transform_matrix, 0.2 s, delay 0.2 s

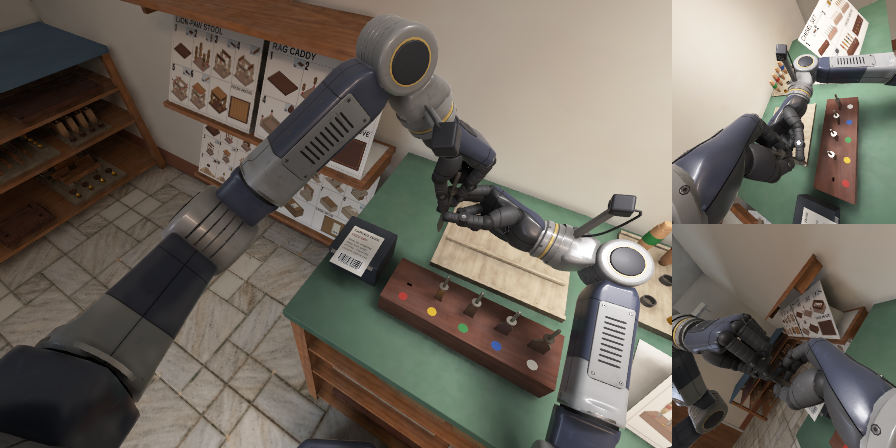R 464 -161 276, -13 99 0, 99 13 0, 8, tips 15 35 124, 24 58 125, 7 58 125, -10 43 55, -22 42 50. L 465 -156 301, -2 1 -100, -18 98 1, 0, tips 15 -38 124, 18 -52 126, 6 -44 68, -10 -40 60, -21 -40 54. Base. Camera 111 2 649, 65 3 -76, 4 -100 0
right matrix: 0.002 0.992 -0.129 0.464 -0.004 0.129 0.992 -0.161 1.000 -0.001 0.004 0.276; gripper: 0.008; thumb: 0.015 0.035 0.124; index: 0.024 0.058 0.125; middle: 0.007 0.058 0.125; ring: -0.010 0.043 0.055; little: -0.022 0.042 0.050
left matrix: -0.983 -0.183 -0.017 0.465 -0.183 0.983 0.009 -0.156 0.015 0.012 -1.000 0.301; gripper: 0.000; thumb: 0.015 -0.038 0.124; index: 0.018 -0.052 0.126; middle: 0.006 -0.044 0.068; ring: -0.010 -0.040 0.060; little: -0.021 -0.040 0.054
base: 0.000 0.000 0.000

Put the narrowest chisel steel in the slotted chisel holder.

right matrix: 0.001 0.991 -0.130 0.467 -0.003 0.130 0.991 -0.177 1.000 -0.001 0.003 0.275; gripper: 0.021; thumb: 0.015 0.028 0.124; index: 0.024 0.065 0.125; middle: 0.007 0.066 0.125; ring: -0.010 0.042 0.059; little: -0.022 0.041 0.053
left matrix: -0.983 -0.182 -0.017 0.465 -0.183 0.983 0.009 -0.156 0.015 0.012 -1.000 0.301; thumb: 0.017 -0.050 0.120; index: 0.019 -0.040 0.121; middle: 0.006 -0.044 0.064; ring: -0.010 -0.041 0.058; little: -0.021 -0.041 0.052
